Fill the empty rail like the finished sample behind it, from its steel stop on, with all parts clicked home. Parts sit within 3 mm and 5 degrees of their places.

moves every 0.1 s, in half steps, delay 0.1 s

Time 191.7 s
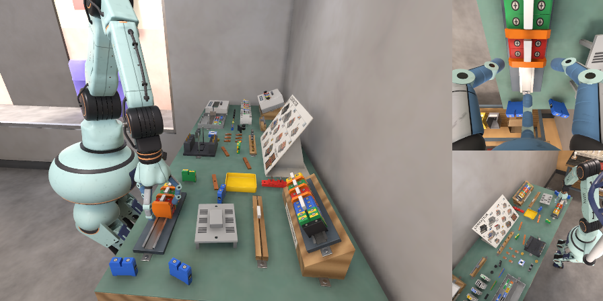C526 R452611377501600498584498446078t500453647i541524647m460523647e423479423

R533486495497502495500
R538498496497502495500
R528510497
R511516499
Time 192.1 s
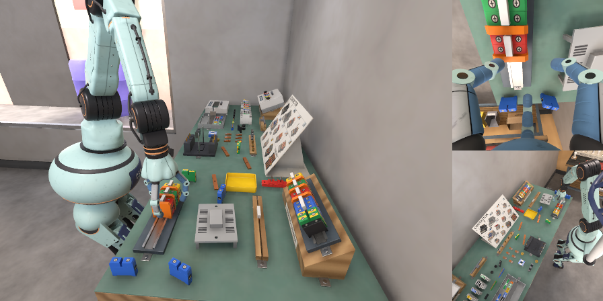C526 R460609376505600495583493445078t500453647i541524647m460523647e424479424

R502522499
R500526500
R501534498
R502538499
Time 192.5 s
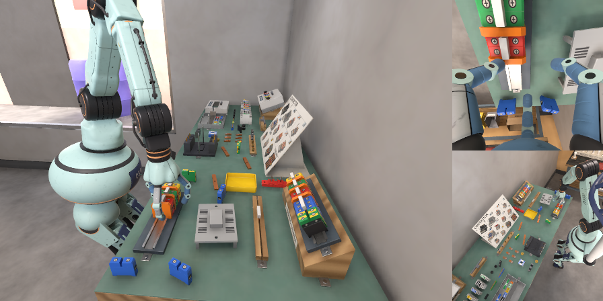C526 R459611376503600497583496445077t500454645i541524647m460523647e426480422

R502538499
Rt500498503
Rt500496504
R505534497t500496505
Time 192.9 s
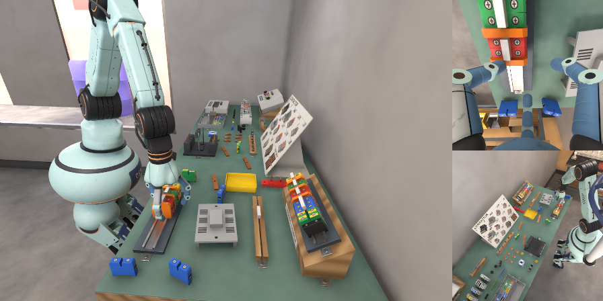C526 R459611376501600498583498444076t500456644i541524647m460523647e426481422

R505530497t500494505m499501500
R505512497t500493505
R504492499
R505484504494494490500t500493503
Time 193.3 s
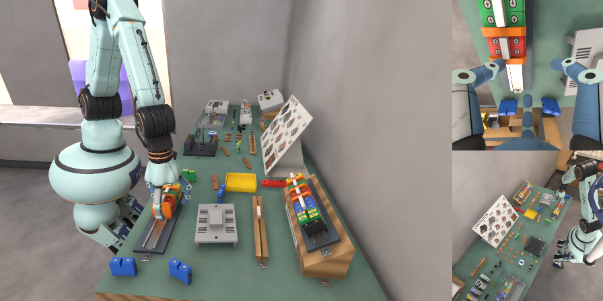C526 R460610376502600498583497445080t500452648i541524647m459524647e425480423

R512478510496488493500t500496501
R527472522497474497500t500502498
R544468535498460501500t500504497
R558478545497448503500
